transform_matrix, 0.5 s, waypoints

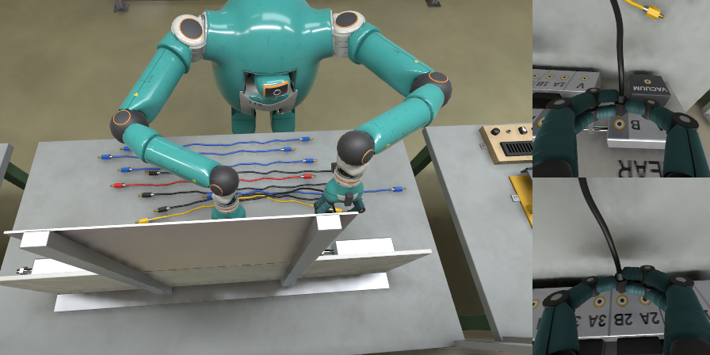R 609 -137 62, 34 1 -94, -1 100 1, 8, tips 0 -15 129, 12 9 131, -12 12 132. L 608 137 186, 34 0 -94, 0 100 0, 8, tips 0 13 129, 12 -10 131, -12 -14 132. Base. Camera 838 -82 931, -43 6 -90, 7 100 3
right matrix: -0.939 -0.006 0.344 0.609 -0.002 1.000 0.012 -0.137 -0.344 0.011 -0.939 0.062; gripper: 0.008; thumb: 0.000 -0.015 0.129; index: 0.012 0.009 0.131; middle: -0.012 0.012 0.132
left matrix: -0.940 -0.001 0.341 0.608 -0.001 1.000 0.001 0.137 -0.341 0.001 -0.940 0.186; gripper: 0.008; thumb: 0.000 0.013 0.129; index: 0.012 -0.010 0.131; middle: -0.012 -0.014 0.132
base: 0.000 0.000 0.000

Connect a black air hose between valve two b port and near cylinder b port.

right matrix: -0.935 0.017 0.355 0.632 0.022 1.000 0.010 -0.137 -0.355 0.017 -0.935 0.063; gripper: 0.000; thumb: 0.000 -0.001 0.121; index: 0.012 -0.003 0.123; middle: -0.012 -0.002 0.123
left matrix: -0.940 -0.001 0.340 0.632 -0.001 1.000 -0.001 0.138 -0.340 -0.001 -0.940 0.187; gripper: 0.000; thumb: 0.000 -0.004 0.117; index: 0.012 0.004 0.121; middle: -0.012 0.004 0.120
base: -0.001 0.000 0.000
